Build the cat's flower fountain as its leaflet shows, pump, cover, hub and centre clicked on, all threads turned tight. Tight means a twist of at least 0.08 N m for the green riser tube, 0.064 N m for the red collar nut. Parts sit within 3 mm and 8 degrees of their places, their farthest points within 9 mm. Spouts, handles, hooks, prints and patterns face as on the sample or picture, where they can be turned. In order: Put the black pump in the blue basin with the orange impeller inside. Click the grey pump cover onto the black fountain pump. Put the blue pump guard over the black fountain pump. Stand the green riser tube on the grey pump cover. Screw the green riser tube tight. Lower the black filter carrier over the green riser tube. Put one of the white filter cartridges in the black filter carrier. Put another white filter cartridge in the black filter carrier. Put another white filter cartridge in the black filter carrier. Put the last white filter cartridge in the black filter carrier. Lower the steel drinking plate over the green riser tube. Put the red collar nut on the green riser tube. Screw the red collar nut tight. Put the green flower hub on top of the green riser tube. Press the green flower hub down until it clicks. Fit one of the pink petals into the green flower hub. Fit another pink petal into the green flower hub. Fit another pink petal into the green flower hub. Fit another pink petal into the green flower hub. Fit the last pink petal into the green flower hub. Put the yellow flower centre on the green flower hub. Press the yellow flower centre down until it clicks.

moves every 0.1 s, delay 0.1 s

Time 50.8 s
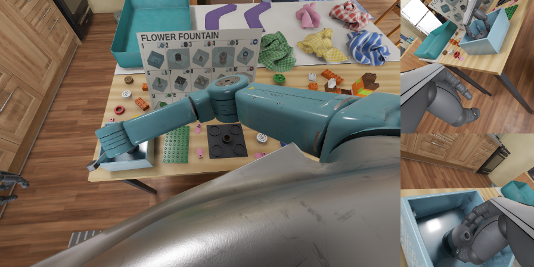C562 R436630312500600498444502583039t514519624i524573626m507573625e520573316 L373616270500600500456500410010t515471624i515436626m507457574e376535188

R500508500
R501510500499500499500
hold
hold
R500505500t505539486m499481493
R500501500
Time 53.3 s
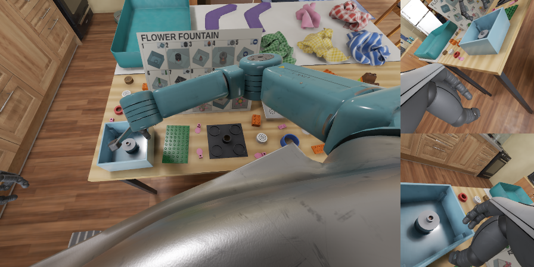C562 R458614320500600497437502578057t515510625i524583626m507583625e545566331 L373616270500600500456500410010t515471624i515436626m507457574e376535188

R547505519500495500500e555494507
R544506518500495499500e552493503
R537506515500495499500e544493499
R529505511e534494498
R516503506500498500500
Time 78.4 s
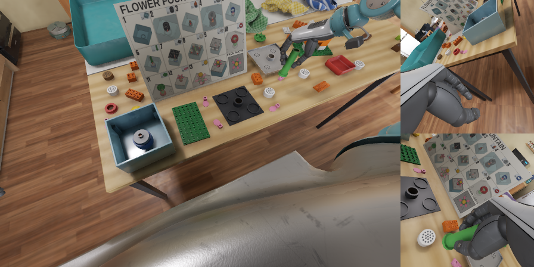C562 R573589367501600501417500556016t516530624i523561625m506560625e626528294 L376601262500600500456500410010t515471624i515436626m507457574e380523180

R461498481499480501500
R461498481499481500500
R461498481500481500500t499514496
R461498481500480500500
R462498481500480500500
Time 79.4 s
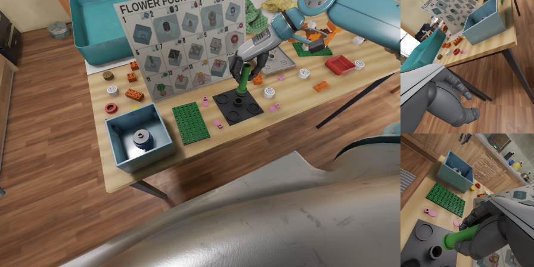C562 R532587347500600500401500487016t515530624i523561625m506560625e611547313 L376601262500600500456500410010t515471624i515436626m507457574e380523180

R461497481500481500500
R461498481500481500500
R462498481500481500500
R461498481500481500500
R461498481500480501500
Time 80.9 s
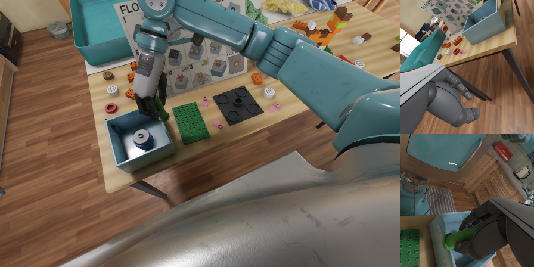C562 R470584317500600500465500406016t515530624i523561625m506560625e539555332 L376601262500600500456500410010t515471624i515436626m507457574e380523180

R466505483501483500500
R472511486500486501500
R482520491500491501500
R492525496500496500500
R498518499500499500500
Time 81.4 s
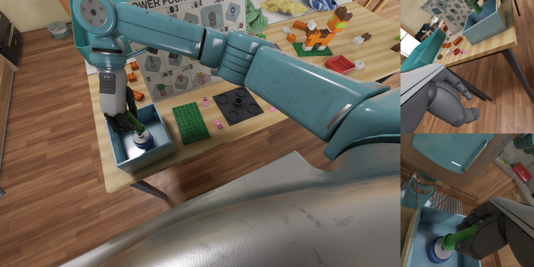C562 R456590309499600500489500401016t515530624i524561625m506560625e523556326 L376601262500600500456500410010t515471624i515436626m507457574e380523180

R499507500
hold
R500500500
R501500500501500500500
R500501498504500502500e504497503
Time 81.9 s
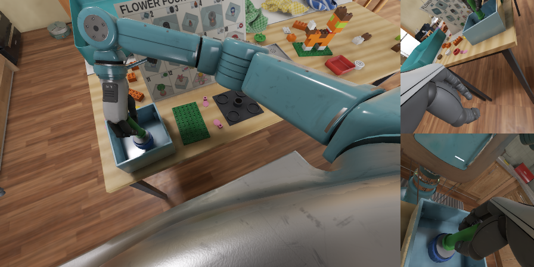C562 R455594309499600501489500401016t515530624i524561625m506560625e523557325 L376601262500600500456500410010t515471624i515436626m507457574e380523180

R499502495507500503500
R500503493509500503500
R500503493509499503500
R499503495507499503500
R499504498504500502500
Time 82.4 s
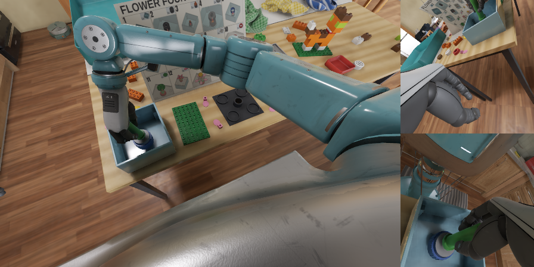C562 R455595307494599515490514402016t515530624i524561625m506560625e525556327 L376601263500600500456500410010t515471624i515436626m507457574e380523180

R500504500
R500502502
R501501503
R501501503
R500501503498500500500
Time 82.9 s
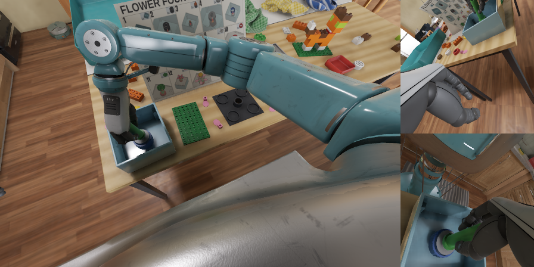C562 R455596308493599516489515402016t514529624i524560625m506560625e526557327 L376601263500600500456500410010t515471624i515436626m507457574e380523180

R500501504494500500500
R500500505492500501500
R501500505491500501500t501515496i498495498
R500500502492500501500
R499501501 L500500500
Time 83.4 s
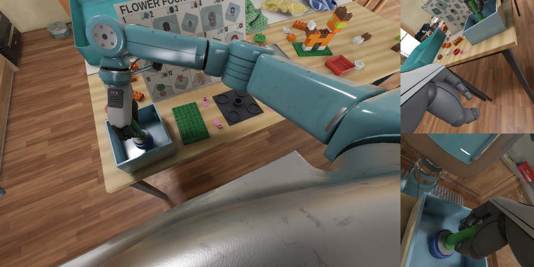C562 R455597309492600502489501401016t515529624i523561625m506559625e526559326 L376601263500600500456500410010t515471624i515436626m507457574e380523180

R499502500
hold
hold
R499501500500510500500
R499501500500520500500t500512497i500496499m500493497
R499502500500530500500t500511497m500494497
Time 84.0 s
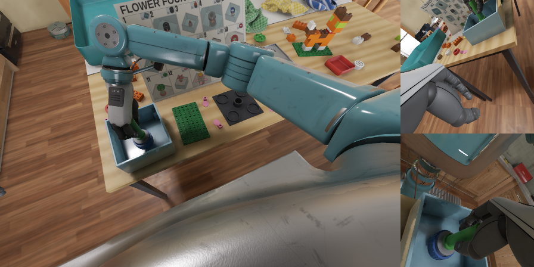C562 R455597309492600502480501402016t515529624i523561625m506559625e530561327 L376601263500600500456500410010t515471624i515436626m507457574e380523180

R499502501500537500500t500510497i500497499
R499502501500541500500t500509498m499495498e531507507
R499502501500542500500t500508498i499498499
R499501501500541500500
R499501501500541500500m500495498
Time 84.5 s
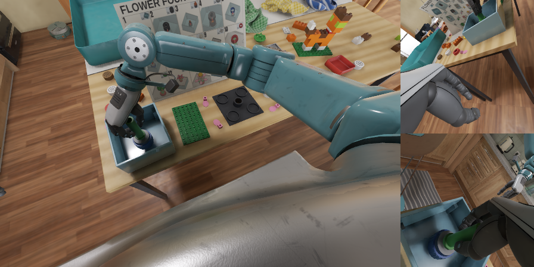C562 R455597310496600507423501436016t515529624i524561625m506559625e543564330 L376601263500600500456500410010t515471624i515436626m507457574e380523180

R499502501500541500500i499498500
R499502501500541501500t500507498m500496498
R499501501500541501500
R499501501500541500500
R500502501500542500500m500496499
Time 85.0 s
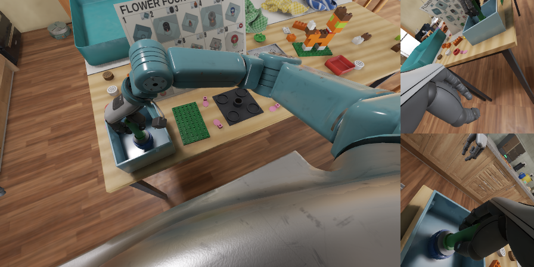C562 R455597310502600508400501504017t515528624i523561625m506559624e543568328 L376601263500600500456500410010t515471624i515436626m507457574e380523180

R500501501500542500500
R500501501500541500500
R500502501501540500500e471499491
R500501500501538500500e471485497
R500501501500537499500e471476500
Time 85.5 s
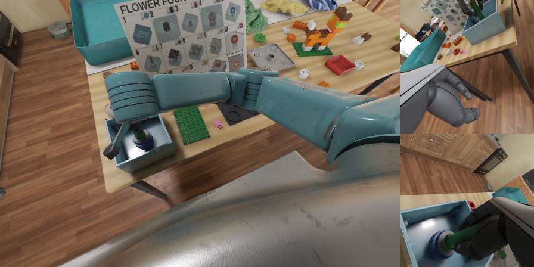C562 R455597310506600505428501570017t515528624i523561625m506559625e530569323 L376601263500600500456500410010t515471624i515436626m507457574e380523180

R500502501500537499500e470473499
R500502500500538500500e469464500
R500501500500539500500e468452500
R500501501500540499500e468449495
R501501501500541499500e470457489
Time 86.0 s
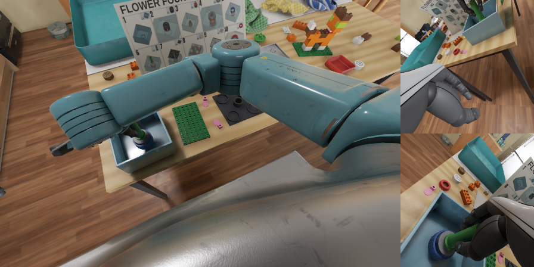C562 R455597310508600499489501599017t514528624i523561625m506560625e514548323 L376601263500600500456500410010t515471624i515436626m507457574e380523180

R501501500500540500500e474468486
R500501500500534500500e481479487
R500501501500526500500e487487490
R500501500500515500500
R500501500
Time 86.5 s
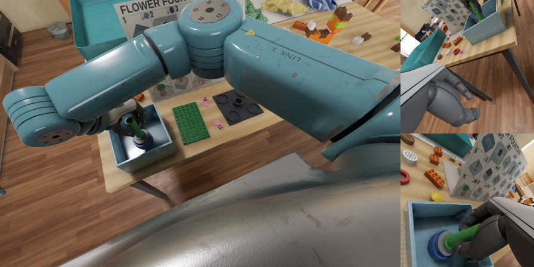C562 R455597310507600495547501588017t514528624i523561625m506560625e505538317 L376601263500600500456500410010t515471624i515436626m507457574e380523180

hold
hold
R500501500500501500500t500504499i500499499m500498499
R500501501500502500500t499500500i500499500m500499500
Rt500499500i500501500m500501500
